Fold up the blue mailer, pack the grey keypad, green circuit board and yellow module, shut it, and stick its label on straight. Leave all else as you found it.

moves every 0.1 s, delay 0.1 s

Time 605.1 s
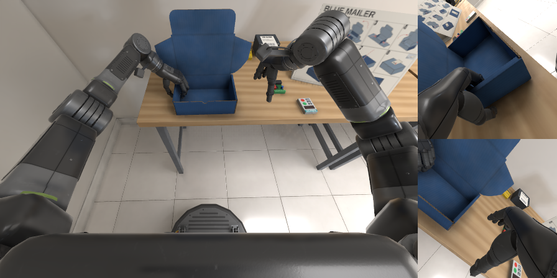C558 R546584356500600501483499599096t515488623i521604625m504606625r487606622l472602604e606575292 L464615382500600500400500498031t515476624i522430626m505430625r488429622l473428609e423568310 E500555

hold
R522501500500501500500 L503485497500499499500t500503500i499498500m499497500r500498500l500497500
R545503501500502500500e527495476 L505468496500497499500
R566504502500503500500 L504447492500494500500t500508500i500492500m500493500r500493500l500492500e481483498
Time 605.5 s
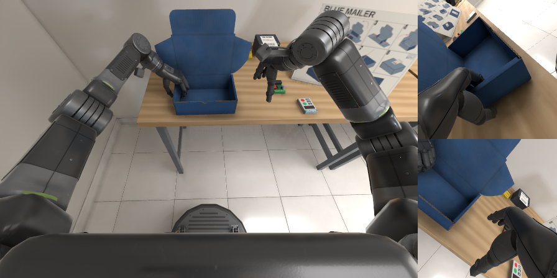C558 R548584356500600501483499599096t515488623i521604625m504606625r487606622l472602604e607575291 L465614381500600500400500498032t515477624i521429626m504429625r488429622l473427609e423568310 E500555

R573504502500503500500 L501438487500492500500t500502500i500498500m500498500r500498500l500498500e475480496
R576505503 L495449485500487500500t500506500i500494500m500495500r500494500l500494500
R577506504500503500500 L490467485500482500500t501510500i500491500m500491500r500490500l500491500
R572507504500503500500 L482482485500476500500t501515500i500485500m500485500r500485500l500486499
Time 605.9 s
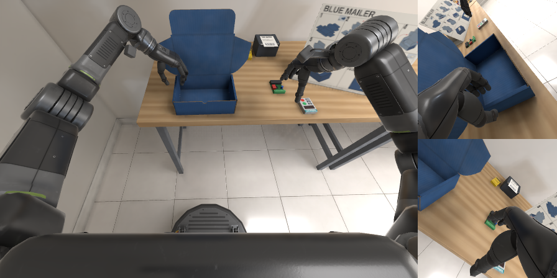C558 R576586358500600500487500599096t515488623i521604625m504606625r487606622l472602604e621572277 L465593378500600500401500487043t514482624i521424626m504424625r488424622l473421609e413562308 E500555

R565508504500503499500 L474487485500471499500
R552509503500502499500 L466489485500465499500
R538511503 L461491485499462499500t500502500
R521518508 L458492486500460499500
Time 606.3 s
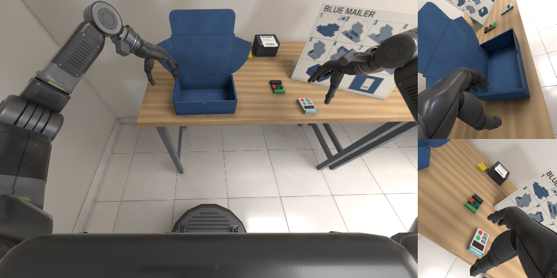C558 R602590360500600500491500600096t515488623i521604625m504606625r487606622l472602604e628569266 L456588372500600501413500451072t515496624i521410626m504410625r488409622l473408608e397564299 E500555

R509526514 L457493486500459500500
R500534521 L459494487500461500500
R499536523 L461495488499463499500e478491477
R499525516 L466496490499468499500
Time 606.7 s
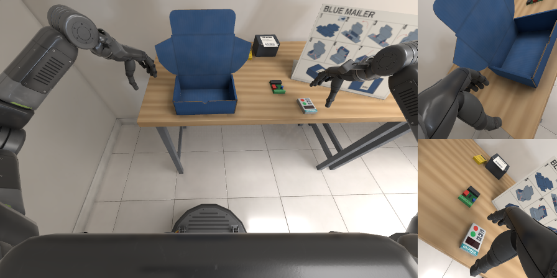C558 R608600365500600500491500600096t515488623i521604625m504606625r487606622l472602604e626573268 L440585367500600501451501413073t515497624i521409626m504409625r488409622l473408608e384563287 E500555

L473495491500474500500
R500499500501501500500 L484496493500484500500
R499498498
L499499499
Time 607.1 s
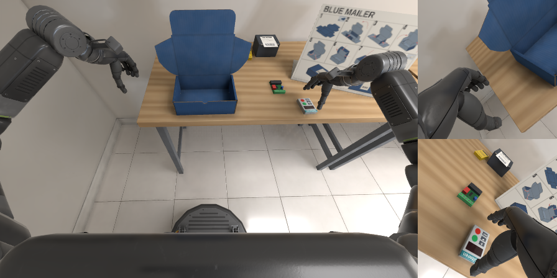C558 R608607369500600500491500600096t515488623i521604625m504606625r487606622l472602604e624576270 L429584364500600501485501401073t515497624i521409626m504409625r488409622l473408608e378561281 E500555

hold
hold
hold
hold
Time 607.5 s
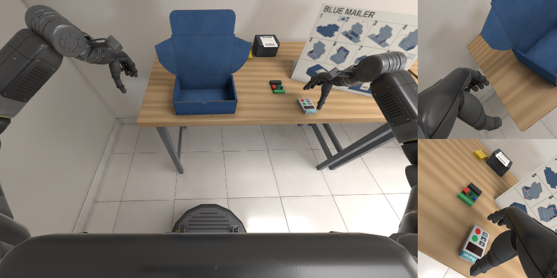C558 R608607369500600500491500600096t515488623i521604625m504606625r487606622l472602604e624576270 L429584364500600500486500401073t515497624i521409626m504409625r488409622l473408608e379561281 E500555

R500498499
R500498499
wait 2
R500510499500502500500
R501520499500503500500
R500525499500503500500
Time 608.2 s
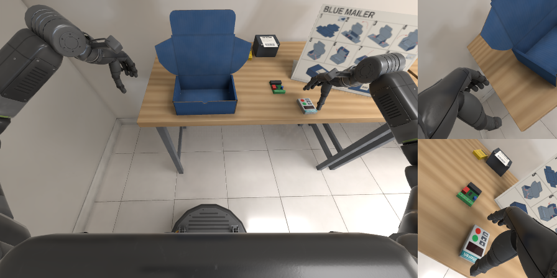C558 R608609369500600500493500600096t515488623i521604625m504606625r487606622l472602604e624576270 L429584364500600500486500401073t515497624i521409626m504409625r488409622l473408608e379561281 E500555

R500519500
R499514499
R499510499
R499506499
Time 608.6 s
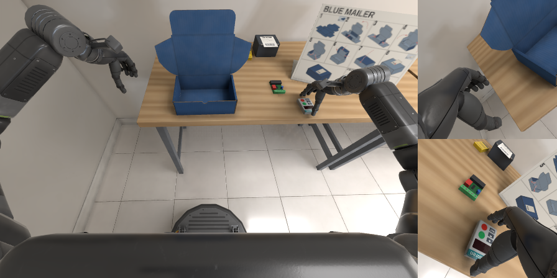C558 R608617369500600500495500600096t515488623i521604625m504606625r487606622l472602604e623579269 L429584364500600500486500401073t515497624i521409626m504409625r488409622l473408608e379561281 E500555

hold
R500499499
Rt500502501i500497501m500497500r500498500l500497502
Rt500504501i500495501m500495500r500495500l500495503
Rt500505501m500495500
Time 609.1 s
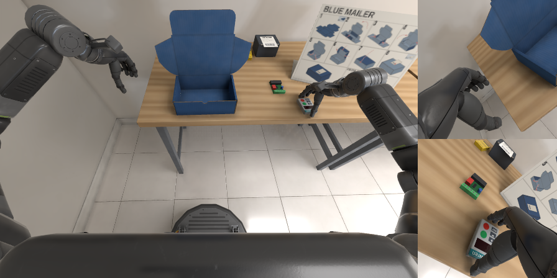C558 R608618369500600500495500600096t515488623i521604625m504605625r487606622l472601604e623580269 L429584364500600500486500401073t515497624i521409626m504409625r488409622l473408608e379561281 E500555

Rt500507501m500495500r500496500l500496502
Rm500495500r500496500l500495502
Rm500495500r500496500l500495502
Rt500497500i500508498m500495500r500496500
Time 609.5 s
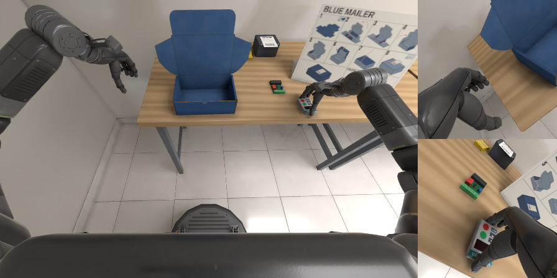C558 R608618369500600500495500600088t515494624i521596627m504598625r487600622l472594607e623580269 L429584364500600500486500401073t515497624i521409626m504409625r488409622l473408608e379561281 E500555

Rm500495500r500496500l500495501
Rm500495500r500495500l500495501
Rm500495500r500495500l500495500
Rm500495500r500495500l500496500
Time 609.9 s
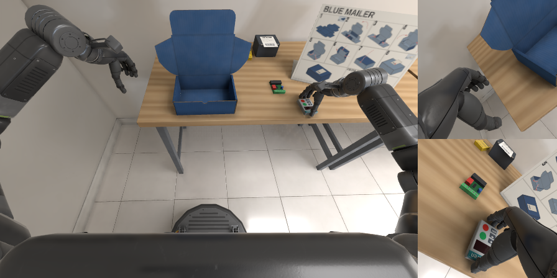C558 R608618369500600500495500600091t515492624i521603625m504592625r487594622l473587609e623580269 L429584364500600500486500401073t515497624i521409626m504409625r488409622l473408608e379561281 E500555

Rt500503501i500499500m500499500r500500499l500504499
Rt500510502i500497501r500501500l500510498
Rt500516503i500494502m500498500
Rt500515503i500496501m500495500
